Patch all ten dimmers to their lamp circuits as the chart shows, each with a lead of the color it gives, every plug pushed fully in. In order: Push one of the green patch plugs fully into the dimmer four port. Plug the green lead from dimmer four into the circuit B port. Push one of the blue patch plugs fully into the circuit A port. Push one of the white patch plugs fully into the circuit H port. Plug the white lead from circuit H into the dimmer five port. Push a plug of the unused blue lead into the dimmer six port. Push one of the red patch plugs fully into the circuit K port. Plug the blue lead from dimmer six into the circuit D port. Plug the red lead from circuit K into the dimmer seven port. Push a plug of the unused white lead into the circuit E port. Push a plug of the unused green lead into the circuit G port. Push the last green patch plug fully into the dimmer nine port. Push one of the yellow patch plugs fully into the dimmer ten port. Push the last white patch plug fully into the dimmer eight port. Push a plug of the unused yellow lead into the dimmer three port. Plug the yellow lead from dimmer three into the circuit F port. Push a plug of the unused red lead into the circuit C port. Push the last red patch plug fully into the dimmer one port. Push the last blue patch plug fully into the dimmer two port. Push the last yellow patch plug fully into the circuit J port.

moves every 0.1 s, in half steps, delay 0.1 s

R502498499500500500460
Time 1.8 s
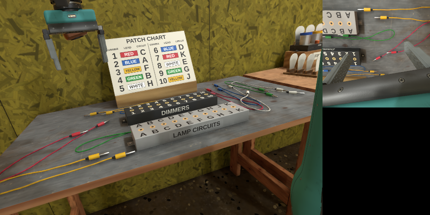C520 R445505374500600500415500448110

R508500502501504502460
R516506506501510502460
R532516515504526502460
R549528527507542503464
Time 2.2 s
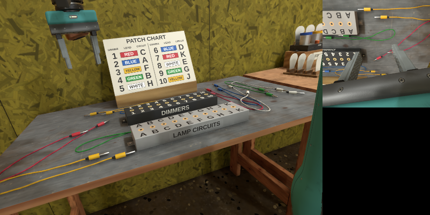C520 R446506375500600500413500450053

R569542539509560503500
R587550548512574504500
R597556553517584503500
R600560556517588501500
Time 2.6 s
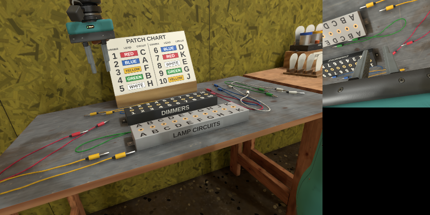C520 R456513381499600505402500480028

R600562556518588498500
R600564556517588496500
R601566555516588495500
R599566555516588492500
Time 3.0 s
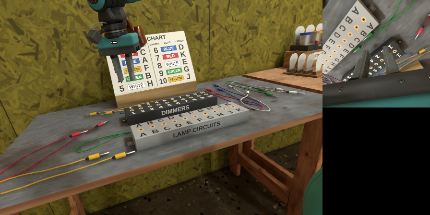C520 R471523390504599513404500528028

R597570553515590490500
R591574550514590488500
R586582546513590487500
R581588542512590485500
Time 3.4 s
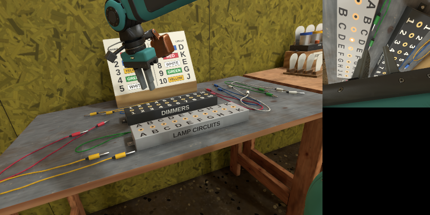C520 R488536399517597516432500574028

R571590539509586485500
R560588532507578486500
R547576524504564488500
R532558515503546491500
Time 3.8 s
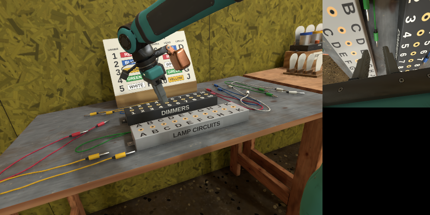C520 R497548404529595510466500594028

R520534508503528493500
R509516503502514496500
hold
R503500498500502500500
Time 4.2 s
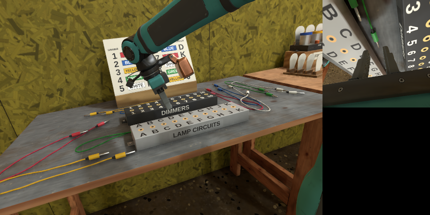C520 R500554406534594506482500598028

hold
R502498499
hold
hold
hold
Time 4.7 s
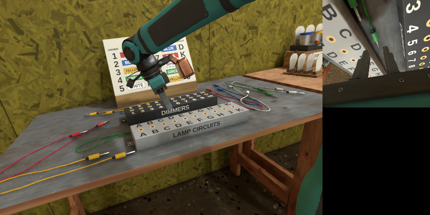C520 R500554406534594506483500599028

R502496499
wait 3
R502498499500500500491
R502502499501498494500
R503508498502498484500
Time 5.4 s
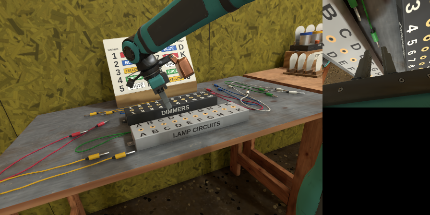C520 R500554406534594506483500599019

R503520498505496468500
R506532498510494453500
R506546498512490442500
R507554500514490438500
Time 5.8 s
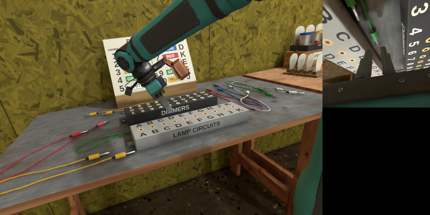C520 R501558406549587509481500598019

R506552498512492449500
R504546499509496463500
R503534498505498478500
R503526498504500488500
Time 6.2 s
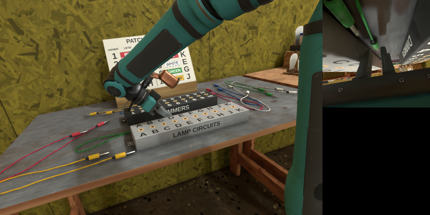C520 R501566406570570517477500597019

R502514499
hold
R502500499500500500500
hold
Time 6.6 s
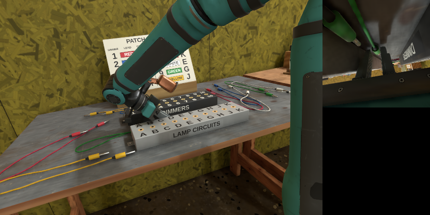C520 R501569406572567518477500597019

hold
hold
R502498499500500500481
hold
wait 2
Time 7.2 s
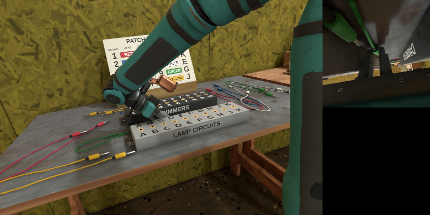C520 R501569406572567518476500597012

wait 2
R501486502499500506500
R501470502496498512500
R501442504493494529500
R498416508488488544500
R496396515482478560500
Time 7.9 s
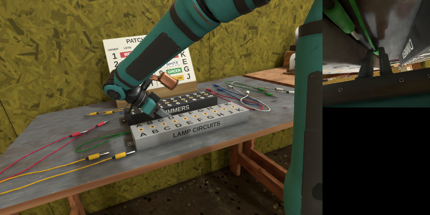C520 R501565406569571517476500597012

R491386523477468570500
R487386528470460575500
R484388534469456576500
R482396541463454575500
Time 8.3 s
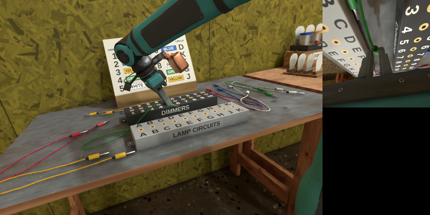C520 R500549409538591514462502592012

R480406547459452573500
R477424556454452569500
R474444565451452564500
R469474573446454560500
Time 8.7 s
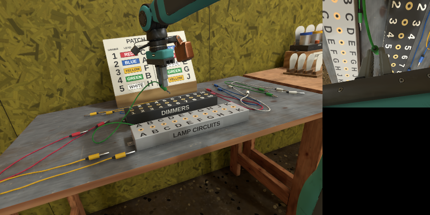C520 R497535416498600497439501580012

R470504578444454556500
R473536571440454551500
R478560558443458545500
R485572539453468534500
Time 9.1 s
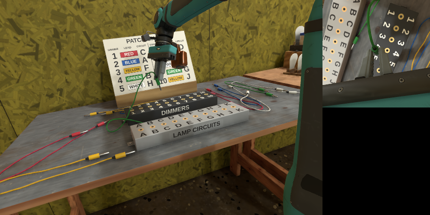C520 R492534429472587460419501559012

R491572523468478524500
R497558509
R498540501493494504500
R499522498
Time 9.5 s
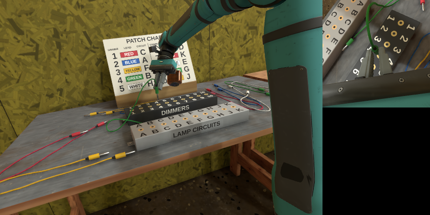C520 R490544433468575442413500549012

hold
hold
hold
hold
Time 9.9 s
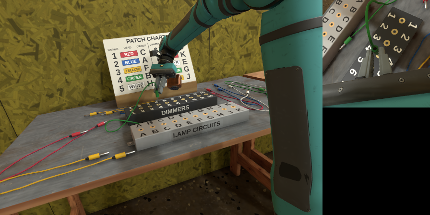C520 R490547433468574441412500548012

hold
hold
R501496497
hold
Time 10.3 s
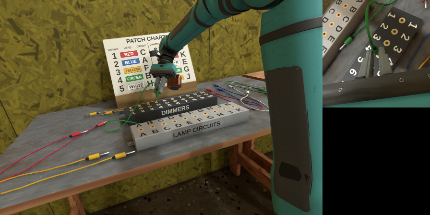C520 R490547433468574441412500548012

hold
R501500497
R501504497498500501500
R501508497
R501510497
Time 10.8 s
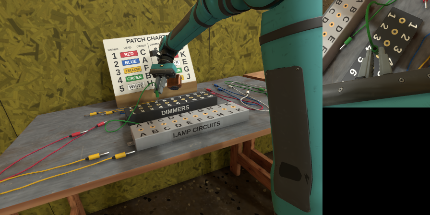C520 R490548433468574441412500548012

R501512497
R501512497
R499512498
R499512498
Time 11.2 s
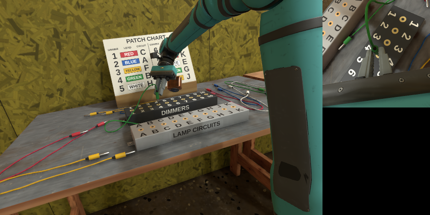C520 R490550433468574441412500548012

R499512498
R501512497
R501512497
R501514497
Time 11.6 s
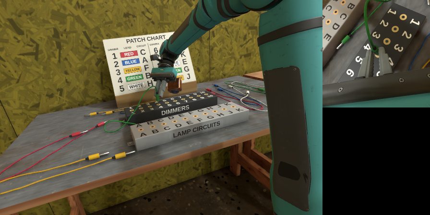C520 R490552433468574441412500548012

R501514497
R501516497
R501516497
R501516497
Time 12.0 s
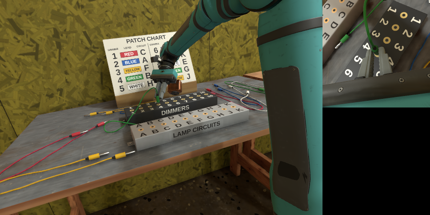C520 R490554433467573440412500548012

R501518497
R499522496502500499500
R499520496
R499520496
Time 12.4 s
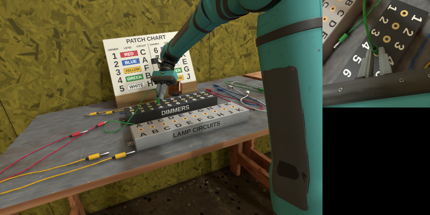C520 R490555433467573440412500548012

R498520494
R498522494
R498524494
hold
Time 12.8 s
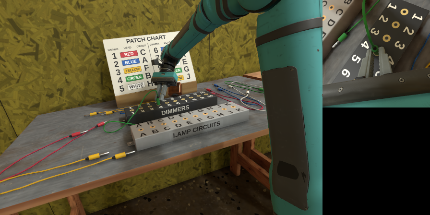C520 R490556433467573440412500548012

R499498498502500499500
hold
hold
hold
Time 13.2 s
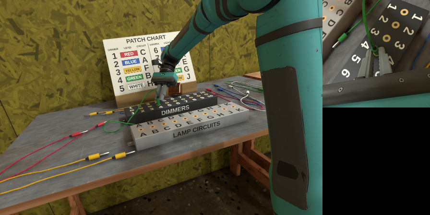C520 R490556433467572439412500548012

hold
hold
R499498496503500498527
hold
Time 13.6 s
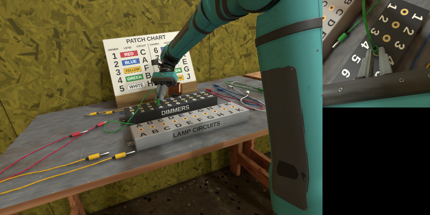C520 R490556433467573440412500548012

hold
hold
R501492502
R504482507
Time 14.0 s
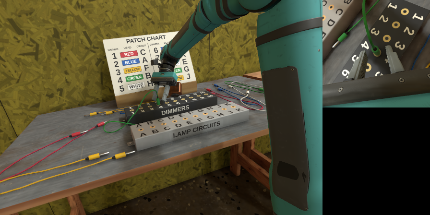C520 R490556433468574441412500548039

R510464512504498499500
R514442514509494496500
R517422508521490491500
R517410493537482483500
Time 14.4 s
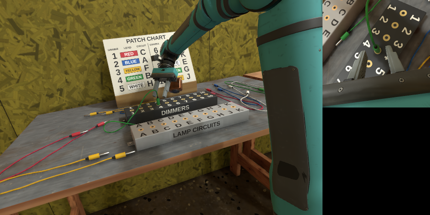C520 R491551435469575442411500547039

R517412472546476479500
R520424446551468479500
R524448424546464482500
R529472402539460486500
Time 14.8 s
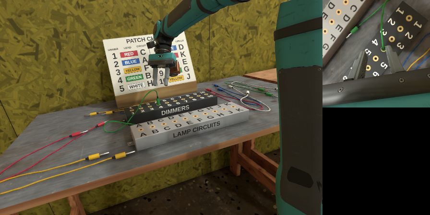C520 R494538431484590458406500534039

R531504391537458490500
R533536387541454492500
R531566395544454495500
R526584413545454496500
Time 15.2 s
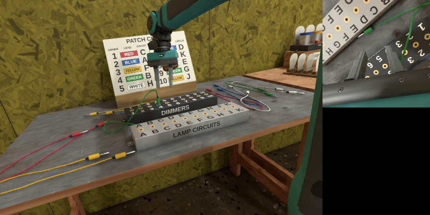C520 R499539415497597476401500512039

R520584432542462498500
R513570455533472500500
R508546473523482502500
R506524487
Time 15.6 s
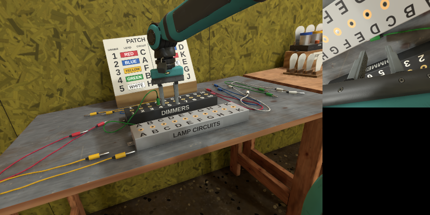C520 R502552404501600498400501492039

hold
R502500496503498501500
hold
R501498497
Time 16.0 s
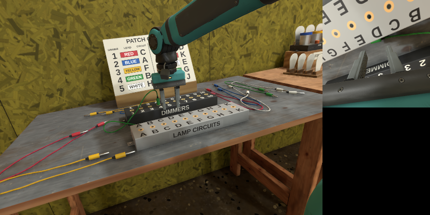C520 R502554403501600501401501489039

hold
R500502500498500501500
R502510503
R503530505496500501500
R503558505
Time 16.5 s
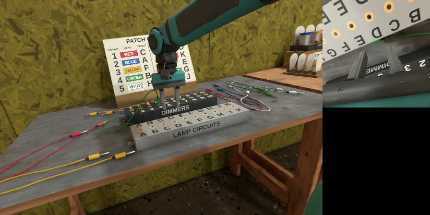C520 R502555403500600501401500489039

R503576501
R502574499
R501556497
hold
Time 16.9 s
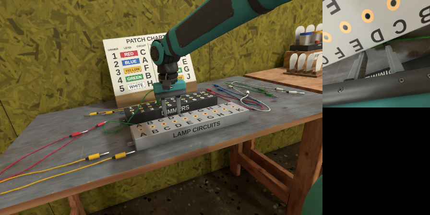C520 R502565404500600499401500489039

R502514499
hold
hold
R502508499501500502461
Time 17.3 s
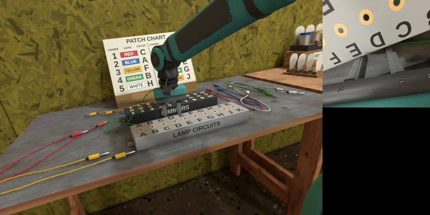C520 R502568404501600500401501489039

hold
R499506498
hold
hold
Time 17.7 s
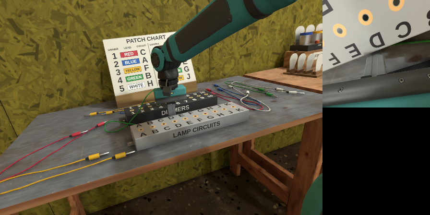C520 R502568404500600500401500488000

hold
R502502499500500500514
R502498499
R502484499503500501500
R500466500507502500500
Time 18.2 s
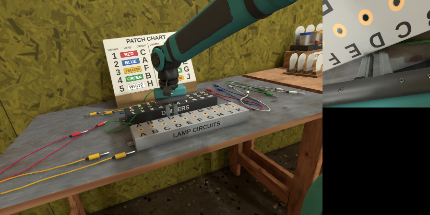C520 R502568404500600500401500488013

R499428498511506502500
R499394498511512502500
R498370497506522501500
R496362498500532500500
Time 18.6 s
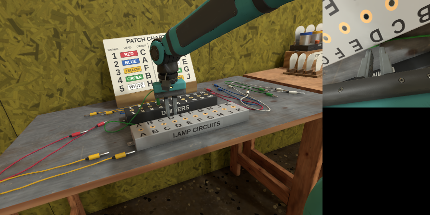C520 R502560404500600504400500491014

R493376497499546498500
R491400497503556498500
R489432495512570497500
R487464494522582493500
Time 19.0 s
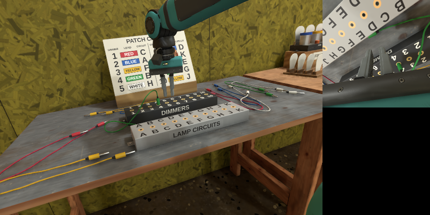C520 R501541404501600505401500512014

R487496494527590490500
R487522494526596485500
R489548495522598483500
R489566495519598482500
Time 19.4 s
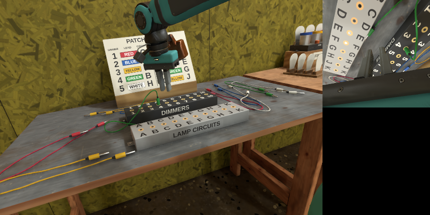C520 R499538403510598514417501555014

R491578497515592483500
R492578496511582483500
R495564496507564488500
R497546495503546491500
